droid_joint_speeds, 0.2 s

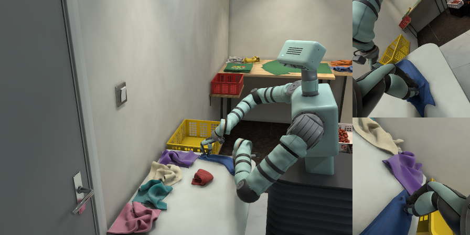R joints 62 56 -77 105 47 -71 103, 531 -193 129, 3 0 -100, 100 -3 3, 0, tips 12 31 105, 18 41 105, 5 41 106. L joints 43 22 -63 113 50 -79 44, 345 -73 131, 1 -3 -100, -47 88 -3, 0, tips 12 -31 105, 17 -40 105, 6 -40 106. Torso joints 227. Base. Camera 160 1434 997, 29 -89 -36, -95 -30 -3

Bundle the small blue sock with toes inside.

[0.01, -0.01, 0.00, -0.05, 0.01, 0.03, -0.04, 0.87, -0.008, -0.127, 0.032, 0.006, 0.116, 0.024, -0.001, 0.096, 0.013, -0.02, 0.04, 0.00, 0.06, 0.00, -0.02, 0.01, 0.88, -0.011, 0.122, 0.033, 0.005, -0.119, 0.027, 0.002, -0.093, 0.016, 0.000, 0.000, 0.000, 0.00]
